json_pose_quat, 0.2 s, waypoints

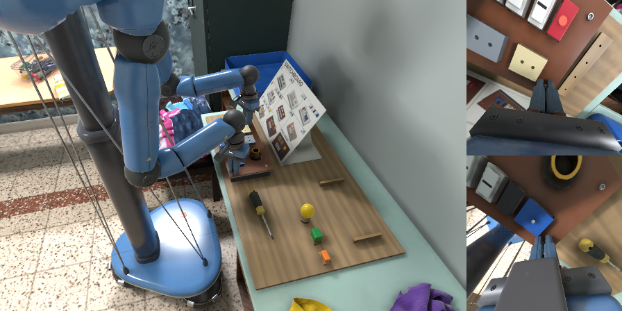R 304 -124 864, 0 0 -100, 78 -63 0, 8. L 431 139 865, 0 -1 -100, -32 95 -1, 7. Base. Camera 111 -872 1681, 18 70 -69, 97 -24 0
{"right": {"position": [0.304, -0.124, 0.864], "rotation": [0.000, 0.902, 0.431, 0.002], "gripper": 0.008}, "left": {"position": [0.431, 0.139, 0.865], "rotation": [0.000, -0.161, 0.987, -0.003], "gripper": 0.007}, "base": [0.000, 0.000, 0.000]}

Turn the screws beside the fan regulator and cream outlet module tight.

{"right": {"position": [0.303, -0.125, 0.864], "rotation": [-0.001, 0.979, 0.204, 0.000], "gripper": 0.005}, "left": {"position": [0.431, 0.140, 0.865], "rotation": [-0.001, 0.074, 0.997, 0.002], "gripper": 0.004}}
